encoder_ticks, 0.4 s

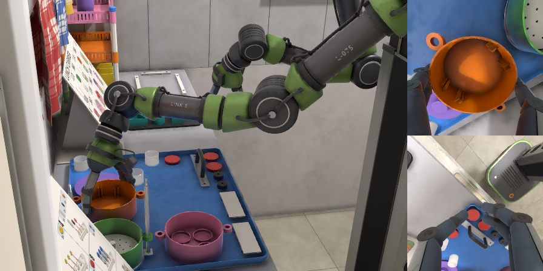R joints -2 -29 141 -26 -81 -141, 316 -260 124, -1 0 -100, -76 64 1, 21, tips 0 -20 145, 12 19 146, -12 19 146. L joints -25 35 56 -38 -78 -106, 666 23 61, 0 0 -100, 71 70 0, 125, tips 0 70 146, 12 -72 146, -12 -71 146. Torso joints 661. Base. Camera 660 1103 761, -18 -87 -45, -98 19 2
2025,1714,3652,1755,1128,445,21,0,-20,145,12,19,146,-12,19,146,1764,2443,2688,1612,1164,838,125,0,70,146,12,-72,146,-12,-71,146,661,0,0,2048

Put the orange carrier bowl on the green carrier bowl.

2025,1714,3652,1754,1128,446,22,0,-20,145,12,19,146,-12,19,146,1812,2424,2923,1642,1017,669,110,0,61,149,12,-64,149,-12,-63,149,661,0,0,2048
